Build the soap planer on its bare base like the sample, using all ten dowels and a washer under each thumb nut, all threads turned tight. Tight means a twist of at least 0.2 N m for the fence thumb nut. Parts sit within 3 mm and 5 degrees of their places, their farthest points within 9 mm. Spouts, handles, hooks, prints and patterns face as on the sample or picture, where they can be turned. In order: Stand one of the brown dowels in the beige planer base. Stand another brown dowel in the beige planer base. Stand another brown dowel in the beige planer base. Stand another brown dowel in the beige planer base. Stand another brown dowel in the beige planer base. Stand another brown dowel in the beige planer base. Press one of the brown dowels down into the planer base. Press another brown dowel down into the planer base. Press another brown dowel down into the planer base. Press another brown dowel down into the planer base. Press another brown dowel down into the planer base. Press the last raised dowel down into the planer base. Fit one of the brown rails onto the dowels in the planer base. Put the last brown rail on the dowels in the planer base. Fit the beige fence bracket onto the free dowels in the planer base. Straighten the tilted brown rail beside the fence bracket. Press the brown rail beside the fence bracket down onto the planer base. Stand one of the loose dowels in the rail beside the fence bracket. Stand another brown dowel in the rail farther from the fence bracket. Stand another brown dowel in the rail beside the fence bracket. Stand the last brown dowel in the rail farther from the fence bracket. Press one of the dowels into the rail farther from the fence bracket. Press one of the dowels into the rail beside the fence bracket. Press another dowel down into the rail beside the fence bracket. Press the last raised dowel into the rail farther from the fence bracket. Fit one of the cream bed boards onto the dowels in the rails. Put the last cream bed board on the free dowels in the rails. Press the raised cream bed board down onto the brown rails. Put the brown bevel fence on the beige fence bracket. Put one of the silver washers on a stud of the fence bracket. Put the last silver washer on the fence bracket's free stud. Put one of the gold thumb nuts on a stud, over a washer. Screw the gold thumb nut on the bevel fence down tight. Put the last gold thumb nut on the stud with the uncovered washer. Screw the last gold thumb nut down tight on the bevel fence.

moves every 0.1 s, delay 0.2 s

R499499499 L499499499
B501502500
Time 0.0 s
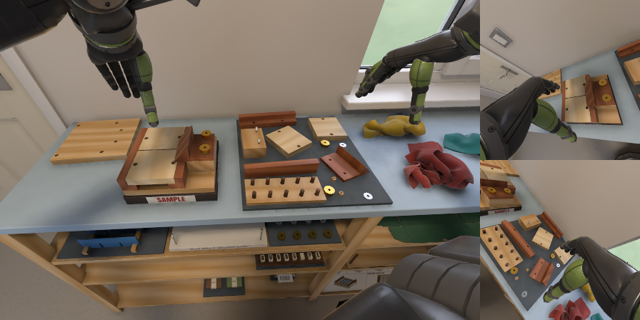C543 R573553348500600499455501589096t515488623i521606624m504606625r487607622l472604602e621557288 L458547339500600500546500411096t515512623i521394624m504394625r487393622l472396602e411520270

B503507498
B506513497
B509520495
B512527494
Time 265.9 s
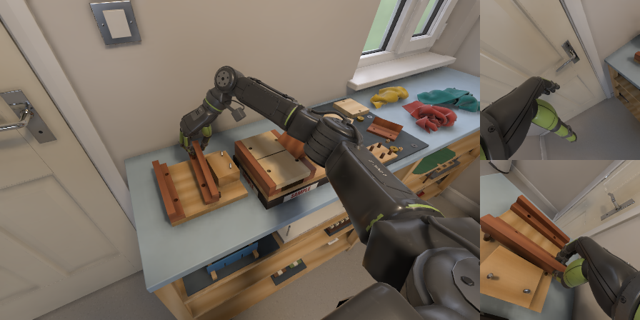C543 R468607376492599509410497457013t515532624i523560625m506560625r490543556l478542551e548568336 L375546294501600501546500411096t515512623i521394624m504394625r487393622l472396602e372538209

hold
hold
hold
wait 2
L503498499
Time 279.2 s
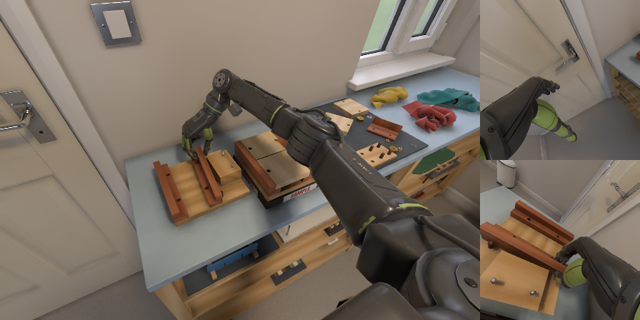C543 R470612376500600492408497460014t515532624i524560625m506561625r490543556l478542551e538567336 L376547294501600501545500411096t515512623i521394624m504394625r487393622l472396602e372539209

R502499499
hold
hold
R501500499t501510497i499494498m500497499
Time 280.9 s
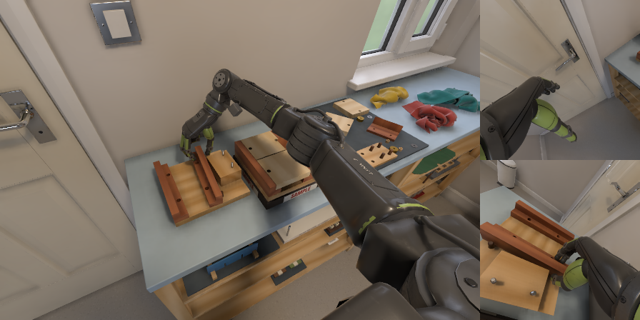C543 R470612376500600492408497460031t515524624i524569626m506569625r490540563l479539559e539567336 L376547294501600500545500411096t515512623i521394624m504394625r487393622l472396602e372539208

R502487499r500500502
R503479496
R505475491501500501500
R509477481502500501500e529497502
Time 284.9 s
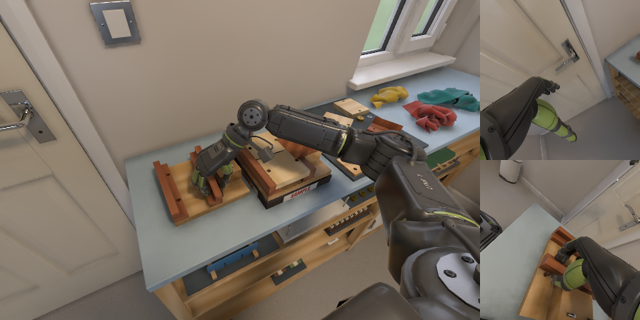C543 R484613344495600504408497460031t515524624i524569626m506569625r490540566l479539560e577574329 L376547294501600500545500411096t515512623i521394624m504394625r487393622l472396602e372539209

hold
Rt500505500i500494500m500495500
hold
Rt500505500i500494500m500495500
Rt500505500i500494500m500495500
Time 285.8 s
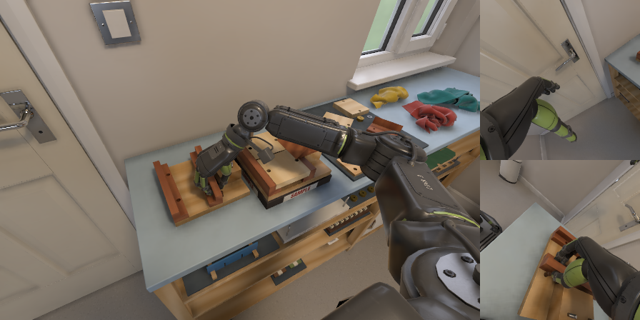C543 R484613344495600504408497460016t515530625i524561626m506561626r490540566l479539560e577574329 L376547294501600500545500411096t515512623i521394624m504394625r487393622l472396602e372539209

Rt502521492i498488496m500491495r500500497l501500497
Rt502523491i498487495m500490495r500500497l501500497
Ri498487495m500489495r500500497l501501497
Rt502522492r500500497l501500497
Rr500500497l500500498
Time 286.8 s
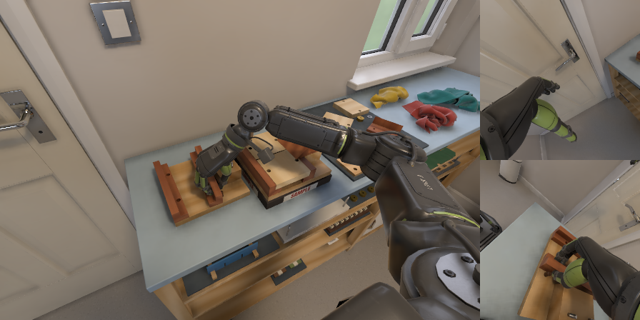C543 R484613343495600504408497460013t515532624i524560626m507560625r491540559l479540553e577574329 L376547294501600500545500411096t515512623i521394624m504394625r487393622l472396602e372539209

R500493502496500499500r499501499l500501499
R500493502496501499500
R499493502496501499500
R499492502495500498500r500502499
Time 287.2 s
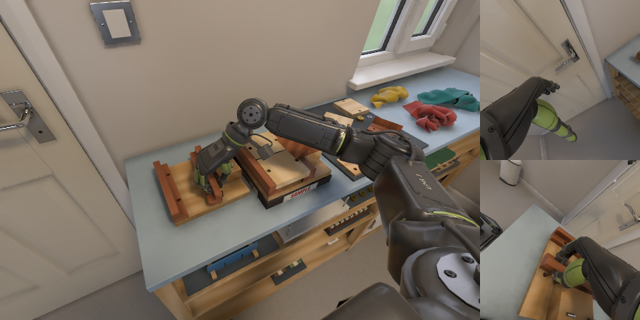C543 R484611344496600499408496460013t515532624i524560626m507560625r490541557l478541552e575574330 L376547294501600500545500411096t515512623i521394624m504394625r487393622l472396602e372539209

R500492503495499498500
R501493503496498499500
R504495503498497500500
R506498503499496500500e499496501
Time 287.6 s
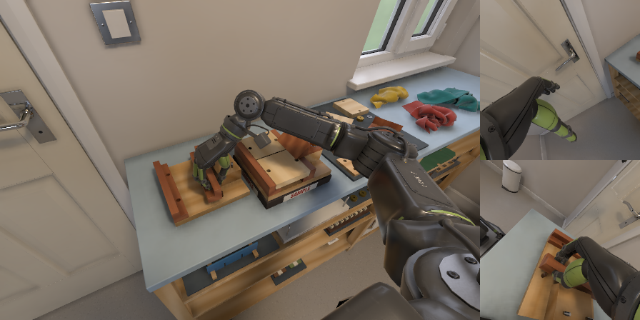C543 R483609345499600492408496460013t515532624i524560626m507560625r490543556l478541551e572573331 L376547294501600500546500411096t515512623i521394624m504394625r487393622l472396602e372539209

R506499502500495500500
R506500501501496500500
R505500500501497500500
R504500500
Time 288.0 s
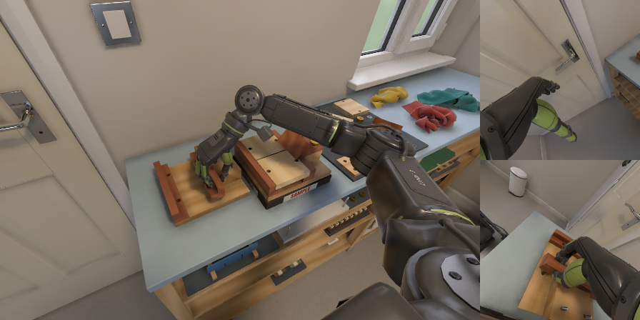C543 R485608346499600491411496455013t515532624i524560626m507560625r490543556l478541551e572572332 L376547294501600500545500411096t515512623i521394624m504394625r487393622l472396602e372539209

R502499500500498500500
hold
hold
hold
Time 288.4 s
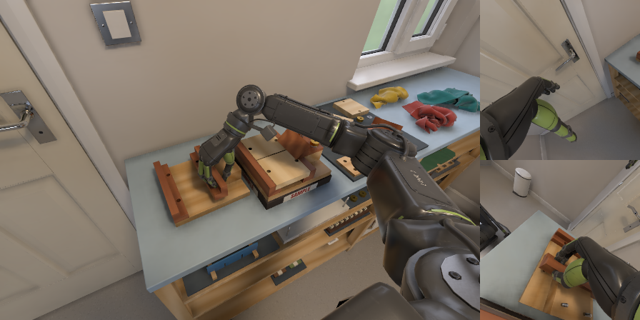C543 R486609347500600492412496452013t515532624i524560626m507560625r490543556l478541551e572572332 L376548294501600500545500411096t515512623i521394624m504394625r487393622l472396602e372539209

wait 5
R501500499501500501500
R501501498
R501501498502500501500
R501501498502500501500
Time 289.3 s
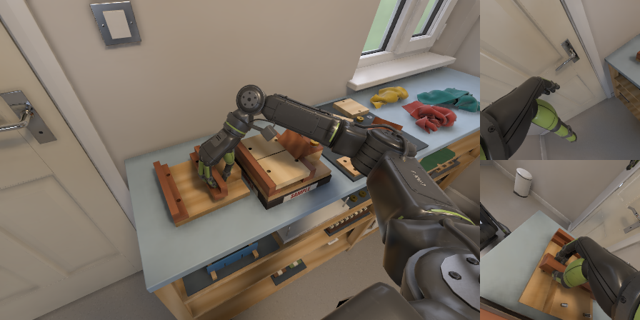C543 R486609346499600493412496452013t515532624i524560626m507560625r490543556l478541551e573572331 L376547294501600500545500411096t515512623i521394624m504394625r487393622l472396602e372539209

R501502498502500501500t503523492i498488496m498490496
R502502498502500501500
R502502498502500501500
R502502499502500501500
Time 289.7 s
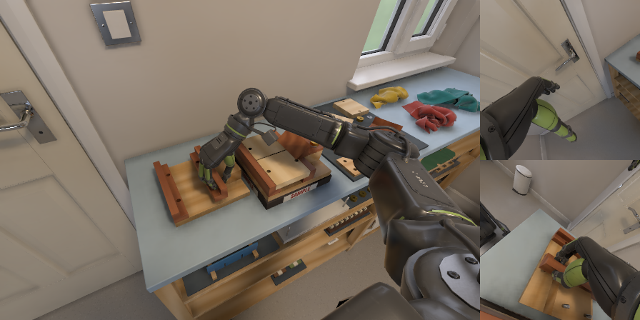C543 R486610346498600496412496452014t515532624i524560626m506560625r490543556l478541551e574573331 L376547294501600500545500411096t515512623i521394624m504394625r487393622l472396602e372539209

R501502499
hold
hold
R502504499501500500500
R502505498502500501500
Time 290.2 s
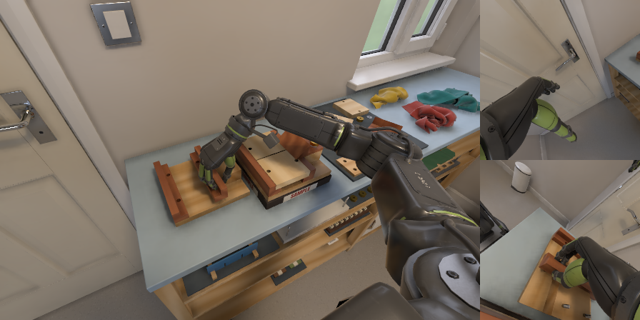C543 R486610346497600498412496452013t515532624i524560626m505561625r490543556l478541551e575573331 L376547294501600501545500411096t515512623i521394624m504394625r487393622l472396602e372539209

R502505498
R502502498502500501500
hold
hold
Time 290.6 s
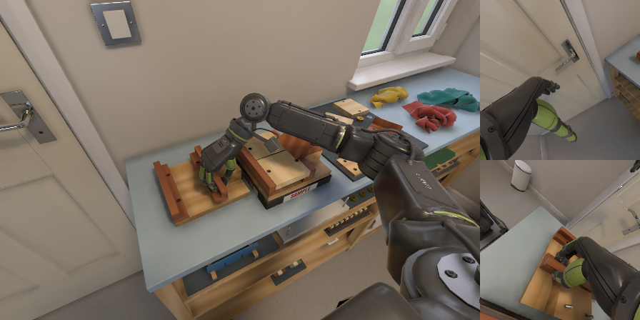C543 R487612346496600500412496452013t515532624i524560626m505561625r490543556l478541551e576574330 L376548294501600500545500411096t515512623i521394624m504394625r487393622l472396602e372539209

R502502498501500501500
R502504498503500502500
R502505498504500502500
R502504498503500502500
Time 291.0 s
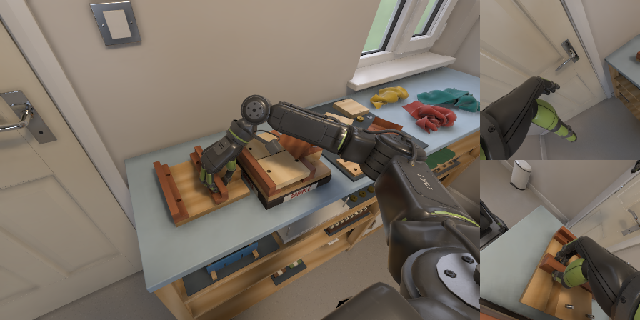C543 R487613345494600502412496452013t515532624i524560626m505561625r490543556l478541551e578574329 L376548294501600500545500411096t515512623i521394624m504394625r487393622l472396602e372539209

hold
R501502499
hold
hold
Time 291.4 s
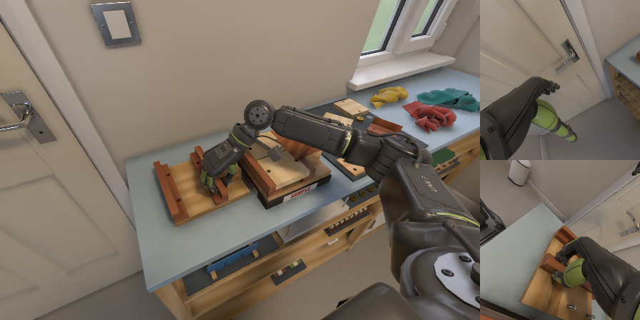C543 R487614345492600505412496452013t515532624i524560626m505561625r490543556l478541551e579574328 L376547294501600501546500411096t515512623i521394624m504394625r487393622l472396602e372539209

hold
Rt502512497i499494498m500495498
Rt501500500i500499500m500499500
Rt500498500i500502500m500502500
Rt500496500i500504500m500504500
Rt500494500i500508500m500507500r500499502l500499502
Ri499509500r500496503l501497503
Rt500498500r500499505l500498505
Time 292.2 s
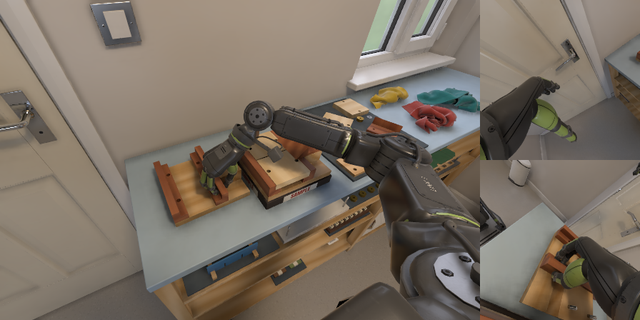C543 R487614345492600505412496452020t515528624i524563626m505564625r490543556l478541551e579575328 L376548294501600500545500411096t515512623i521394624m504394625r487393622l472396602e372539209

Ri499505499m501501500r500499503l500499503
Rr500500502l500500502
Ri500499500r500501504l501500502
Ri500497501r500501504
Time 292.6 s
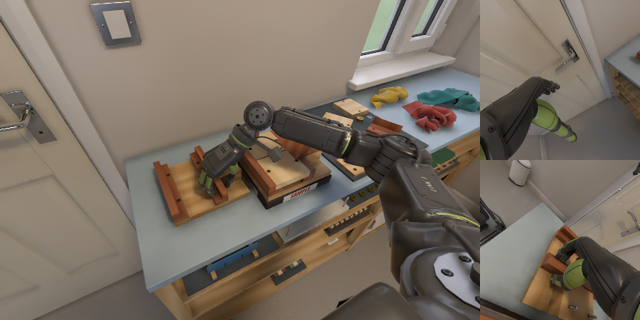C543 R487614345492600505412496452030t515525624i523571625m506568626r490541561l478539556e579575328 L376547294501600500545500411096t515512623i521394624m504394625r487393622l472396602e372539209

Rl501500502
Rr500500502l500500502
R501497499i501498500r500499501
R501494499i501498499
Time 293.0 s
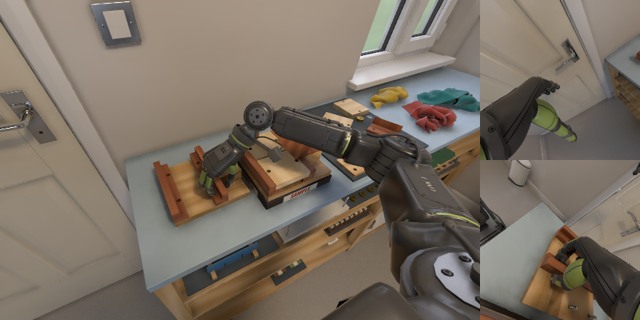C543 R487614345492600505412496452029t515525624i523569626m506568626r490542565l479539558e579575328 L376547294501600500545500411096t515512623i521394624m504394625r487393622l472396602e372539209

R501491500r500499501
R501489500i499500500
R501490499i500501500
Ri500501500
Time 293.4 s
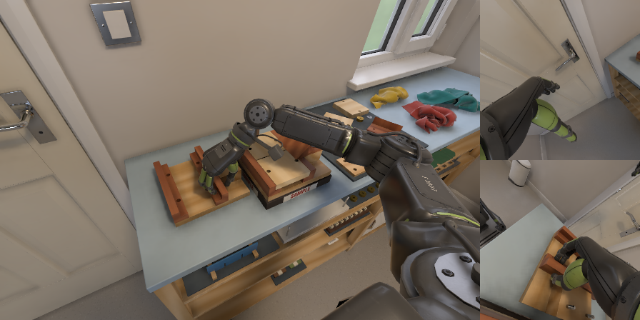C543 R487612345492600505412496452028t515525624i524567625m506568626r490540566l478539559e579574329 L376547294501600500545500411096t515512623i521394624m504394625r487393622l472396602e372539209

hold
hold
Rt500488500i500512500m500512500
Rt500476500i500524500m500524500
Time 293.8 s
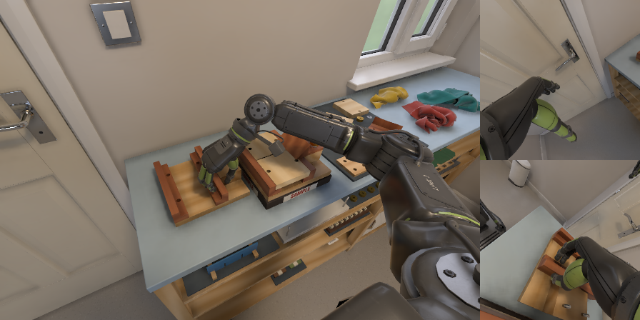C543 R487610345492600505412496452028t515525624i524568625m506568626r490540566l478539559e579573329 L376547294501600500545500411096t515512623i521394624m504394625r487393622l472396602e372539209

Rt501468500i500532500m500533500
Rt501473498m500526499
hold
Ri500504498
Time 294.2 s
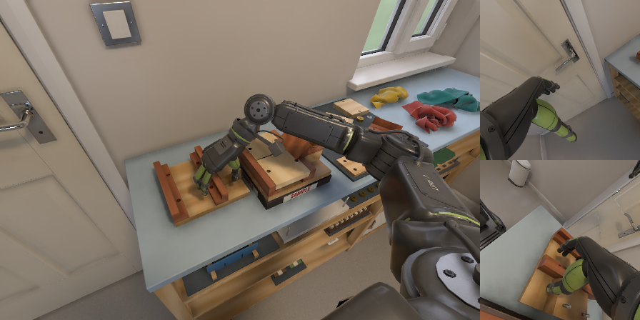C543 R487610345492600505412496452093t515493624i524601626m507601626r490540566l478539559e579573329 L376547294501600500545500411096t515512623i521394624m504394625r487393622l472396602e372539209

hold
hold
hold
R500490501500502500500
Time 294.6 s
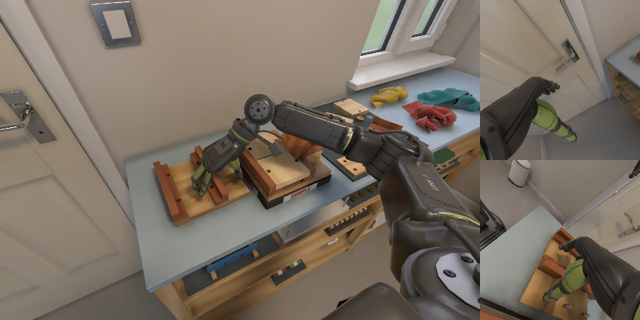C543 R487610345492600505412496452096t515488623i524602626m507606625r490540566l478539559e579573329 L376547294501600500545500411096t515512623i521394624m504394625r487393622l472396602e372539209

R499482503499505500500
R497478508499512501500
R495478514499519502500
R493478519498525503500e504489501
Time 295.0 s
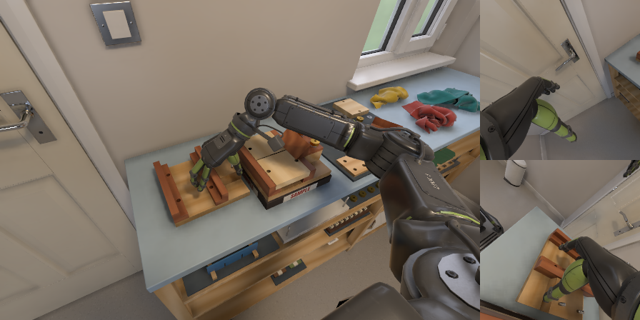C543 R486604347492600505408495460096t515488623i524601626m507606625r490540566l478539559e579571329 L376547294501600500545500411096t515512623i521394624m504394625r487393622l472396602e372539209

R492480521498528504500
R491484521499529504500
R491489521499530505500
R491493522499531505500
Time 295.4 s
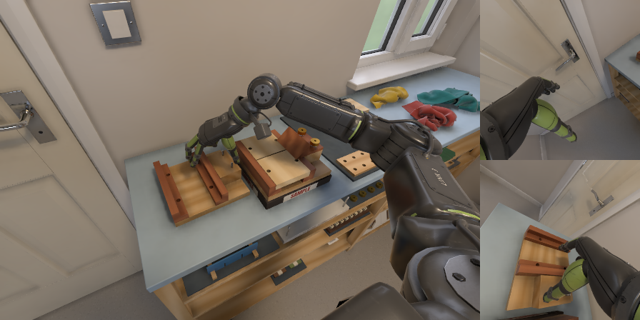C543 R483596356490599506401490499096t515488623i524601626m507606625r490540566l478539559e580567330 L376547294501600500545500411096t515512623i521394624m504394625r487393622l472396602e372539209

R492495522500530505500
R491497521501530505500
R491499520501530504500
R490500520501530504500
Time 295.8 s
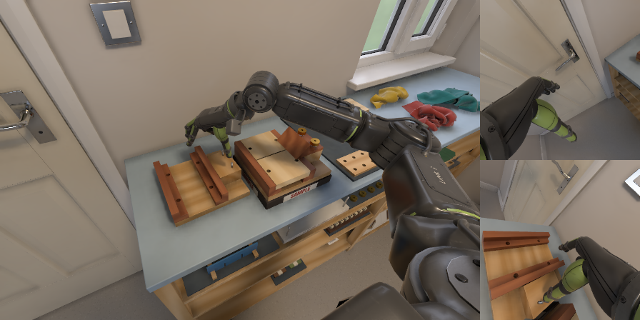C543 R478594366487599511411483543096t515488623i524601626m507606625r490540566l478539559e578567331 L376547294501600500545500411096t515512623i521394624m504394625r487393622l472396602e372539209

R490500521502530504500
R491502521503531504500
R491504521503531504500
R492504520503528503500e469505506
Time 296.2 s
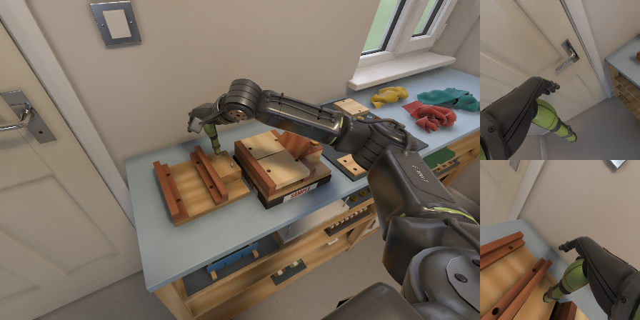C543 R474595375488597519440477576096t515488623i524601626m507606625r490540566l478539559e569570333 L376547294501600500545500411096t515512623i521394624m504394625r487393622l472396602e372539209

R492504517503524502500e470503505
R494506513503519501500e475503503
R497510508502513501500e483507500
R499509504501507500500e491506499
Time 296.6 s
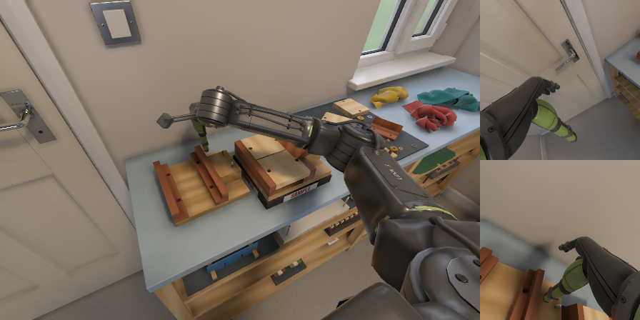C543 R471597383493596526471473592096t515488623i524601626m507606625r490540566l478539559e557572335 L376547294501600500546500411096t515512623i521394624m504394625r487393622l472396602e372539209

R501508501
hold
hold
hold
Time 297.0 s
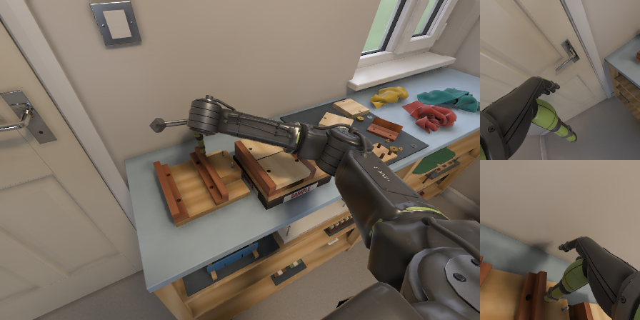C543 R470601385494596528477472593096t515488623i524601626m507606625r490540566l478539559e554574335 L376547294501600500545500411096t515512623i521394624m504394625r487393622l472396602e372539209

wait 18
R501502499
R502504499501500501500
R502506499
R502506499500499501500
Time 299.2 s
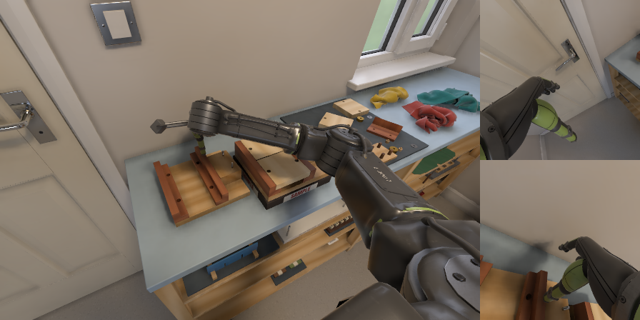C543 R470602384494596528477471593096t515488623i524601626m507606625r490540566l478539559e555574335 L376548294501600500545500411096t515512623i521394624m504394625r487393622l472396602e372539209

R501505499
R501504499
R500504500
R500506500
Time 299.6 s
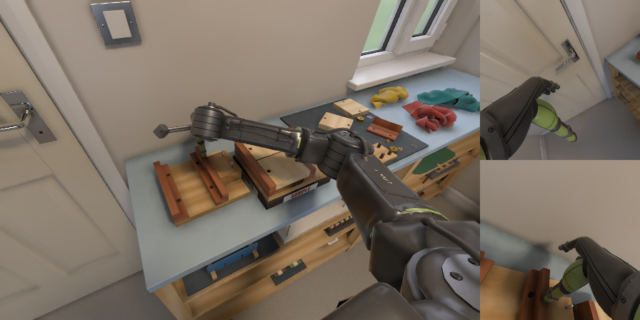C543 R470604384493596528477471593096t515487623i524601626m507606625r490540566l478539559e556576334 L376547294501600500545500411096t515512623i521394624m504394625r487393622l472396602e372539209

R501508500t500501500
R501510500
R501512500
R502514500
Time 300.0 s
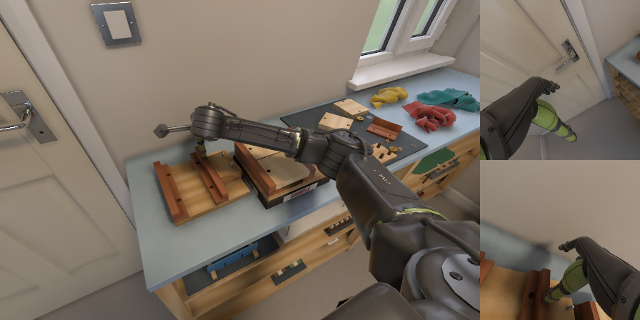C543 R470605385493596527476472593096t514487622i524601626m507606625r490540566l478539559e555576335 L376547294501600501546500411096t515512623i521394624m504394625r487393622l472396602e372539209

R502515499t502503501
R502517500
R502519500t503503501
R502520500
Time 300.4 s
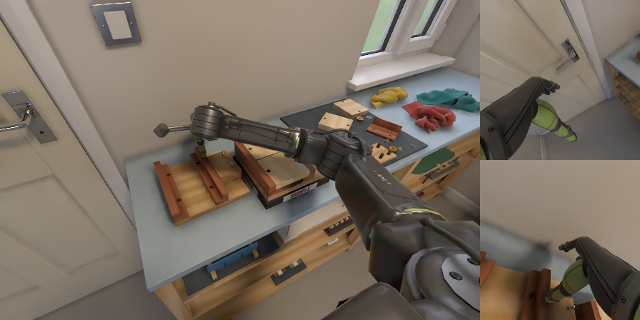C543 R469605386492596526476473593096t513487622i524601626m507606625r490540566l478539559e554576335 L376547294501600501545500411096t515512623i521394624m504394625r487393622l472396602e372539210

Rt504503501
hold
hold
Rt505504501
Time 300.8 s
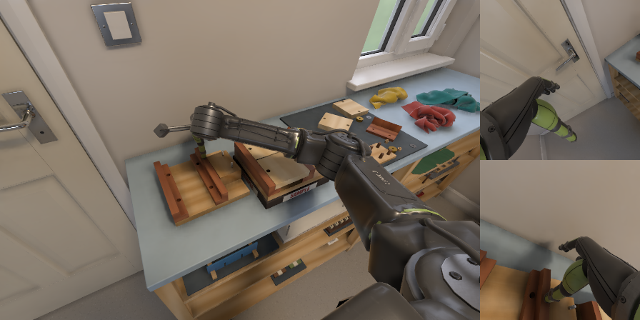C543 R469606385492597525476474594096t514488622i524601626m507606625r490540566l478539559e554576335 L376547294501600501545500411096t515512623i521394624m504394625r487393622l472396602e372539210

R502513500
R503508500
R503503500
R502499500
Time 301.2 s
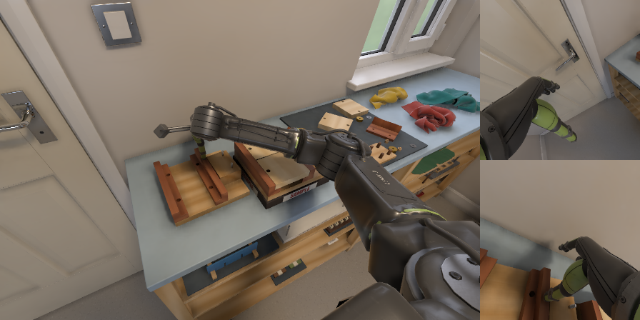C543 R470606385493597525476474594096t515489623i524601626m507606625r490540566l478539559e554576335 L376547294501600501545500411096t515512623i521394624m504394625r487393622l472396602e372539209

R501495500
R502490499
R502484498t498498500
R502482499t497497500e499490503
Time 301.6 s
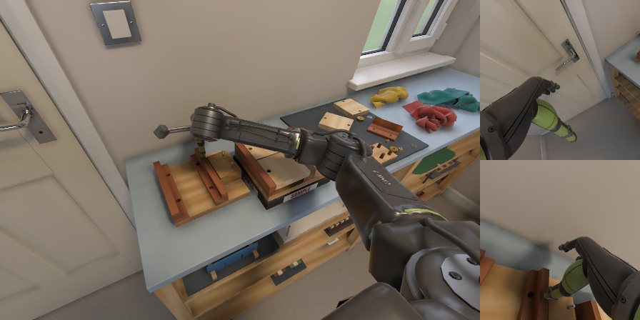C543 R470604384493596527476472593096t518491623i524601626m507606625r490540566l478539559e555576334 L376548294501600500545500411096t515512623i521394624m504394625r487393622l472396602e372539209

R501488499
Rt498499499
Rt499499500
R501499500
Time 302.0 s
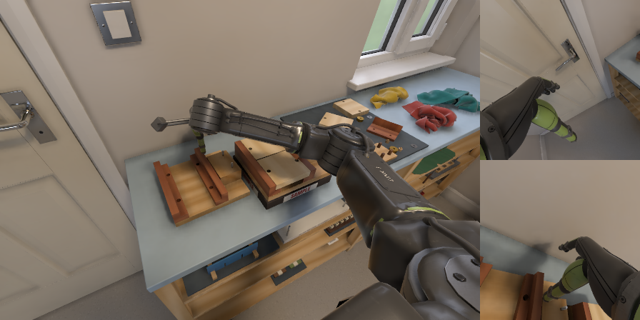C543 R470600384493596528476471593096t515489623i524601626m507606625r490540566l478539559e555573335 L376547294501600501546500411096t515512623i521394624m504394625r487393622l472396602e372539209

hold
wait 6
R501495500
R501494500
R501501500
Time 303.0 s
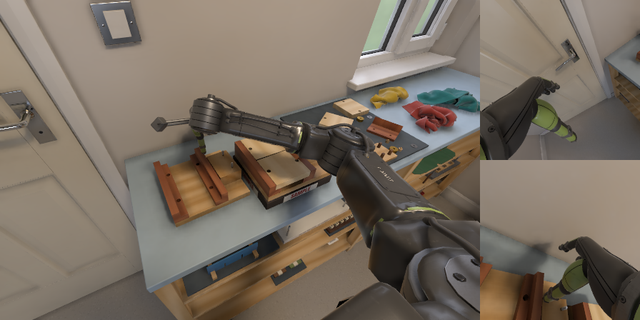C543 R470599384493596528476471593096t515487623i524601626m507606625r490540566l478539559e555573335 L376547294501600500545500411096t515512623i521394624m504394625r487393622l472396602e372539209

R501511500500501499500
R501512500
R501507500500500500500
R501503500
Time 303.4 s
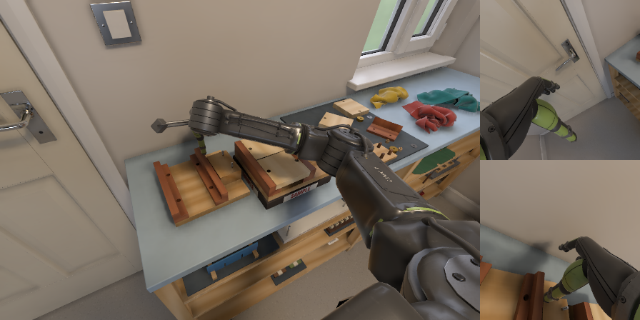C543 R470602385494596528477471593096t515487623i524602626m507606625r490540566l478539559e555574335 L376547294501600500545500411096t515512623i521394624m504394625r487393622l472396602e372539209

hold
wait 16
Ri500504499
hold
hold
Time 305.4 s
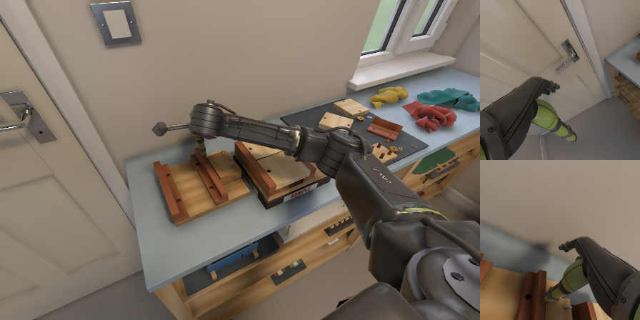C543 R470603385494596528477471593096t515487623i524602626m507606625r490540566l478539559e555575334 L376547294501600500545500411096t515512623i521394624m504394625r487393622l472396602e372539209

R502501499
R502503499
R501504500
R501504500
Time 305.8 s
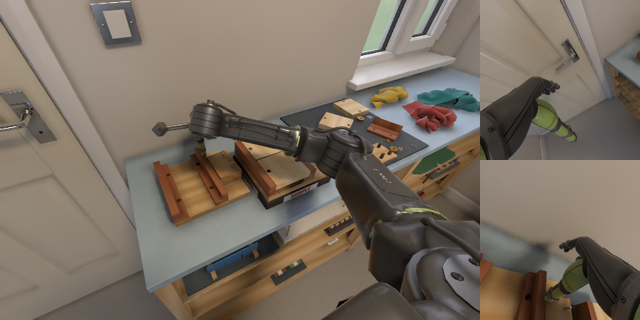C543 R470604385494596528477471593096t515487623i524606624m507606625r490540566l478539559e555575334 L376547294501600500545500411096t515512623i521394624m504394625r487393622l472396602e372539209

R501505499
R501505499
R501504500
R501507500
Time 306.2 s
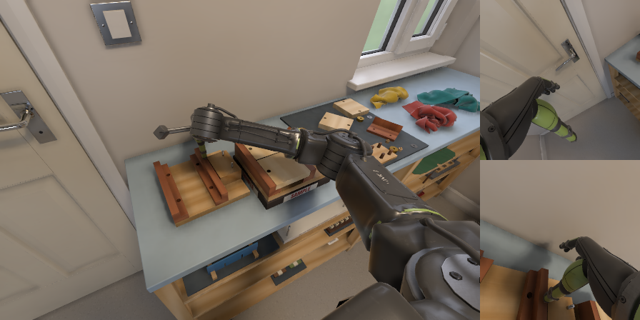C543 R470606385494596528477471593096t515487623i524606624m507606625r490540566l478539559e555576334 L376547294501600500545500411096t515512623i521394624m504394625r487393622l472396602e372539209

R501509500
R501511500t501501500
R502513500
R502515499t503502501
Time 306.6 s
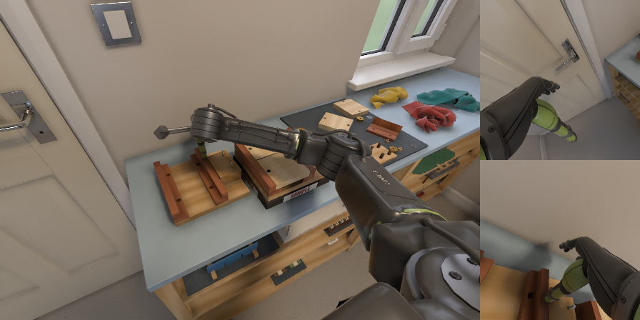C543 R470606385493596527477472593096t514487622i524606624m507606625r490540566l478539559e554577334 L376547294501600501546500411096t515512623i521394624m504394625r487393622l472396602e372539209

R502517500
R502518500t504502501
R503518500
R503518499t505503501
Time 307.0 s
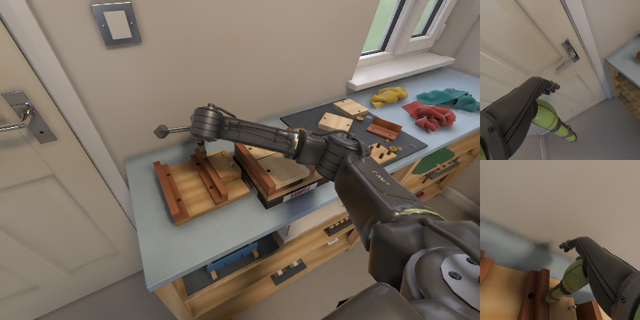C543 R470606386493596526477473593096t513487622i524606624m507606625r490540566l478539559e554577335 L376547294501600501545500411096t515512623i521394624m504394625r487393622l472396602e372539210

hold
R502516499t505502501
R502511500t505502501
R502505499t506502501
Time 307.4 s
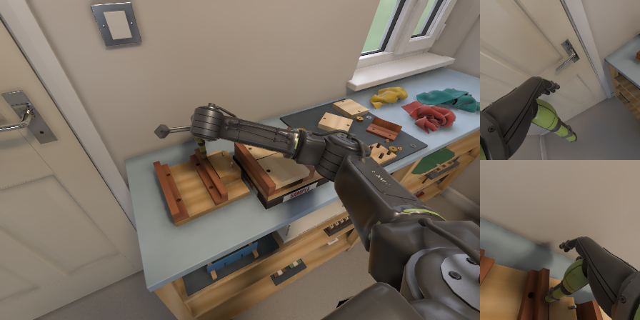C543 R470607386494597525476474594096t514488623i524606624m507606625r490540566l478539559e554577335 L376547294501600501545500411096t515512623i521394624m504394625r487393622l472396602e372539210

R502499499e504499500
R502493499t505501500e502496501
R501486499e501493502
R501482498t499499500e500493502
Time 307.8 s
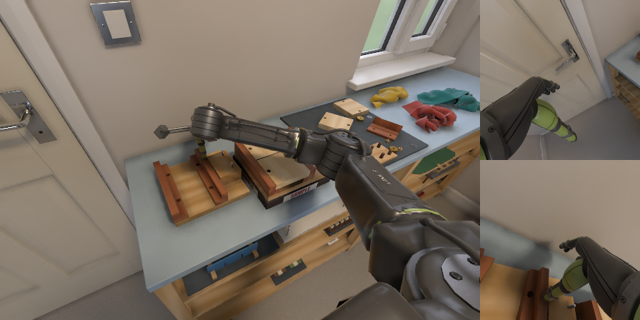C543 R470606385494596526476473593096t519490624i524606624m507606625r490540566l478539559e555576334 L376547294501600500546500411096t515512623i521394624m504394625r487393622l472396602e372539209

R501487499t496498500
hold
hold
Rt499500500
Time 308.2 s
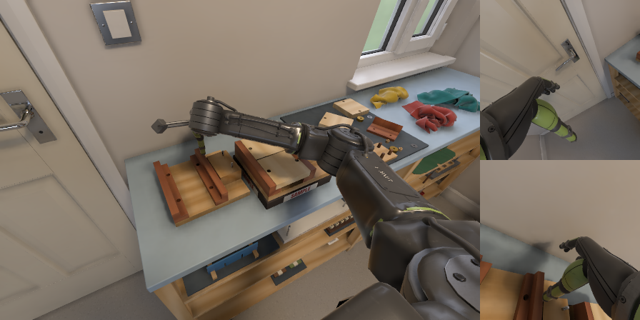C543 R470601385494596528477471593096t516488623i524606624m507606625r490540566l478539559e555574335 L376547294501600501545500411096t515512623i521394624m504394625r487393622l472396602e372539209

hold
Ri498500500m499494501
Ri496500500m498467495
Ri494500500m499445473
Ri494500500m500449456
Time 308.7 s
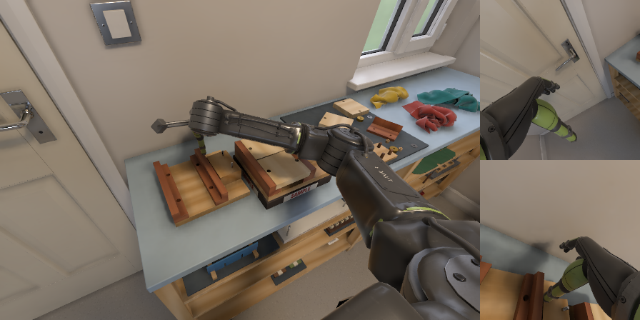C543 R470601385494596528477471593096t515488623i522606624m505594625r490540566l478539559e555574335 L376547294501600500545500411096t515512623i521394624m504394625r487393622l472396602e372539209

Ri495500500m500473460
Ri498501500m501492476
Ri499500500m501498493
Rm501500496
